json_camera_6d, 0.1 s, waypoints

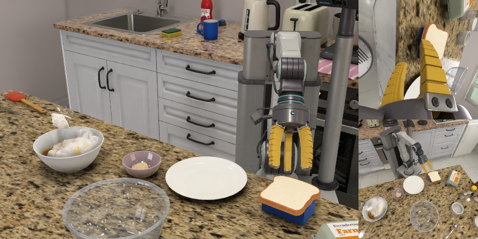R 257 113 1046, -9 96 -26, -13 -27 -95, 58. Camera 601, -2 -91 -41
{"arm": {"position": [0.257, 0.113, 1.046], "rotation": [0.987, 0.047, -0.150, -0.132, -0.270, -0.954], "gripper": 0.058}}

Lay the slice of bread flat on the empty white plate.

{"arm": {"position": [0.255, 0.131, 1.027], "rotation": [0.988, 0.048, -0.146, -0.113, -0.416, -0.903], "gripper": 0.058}}
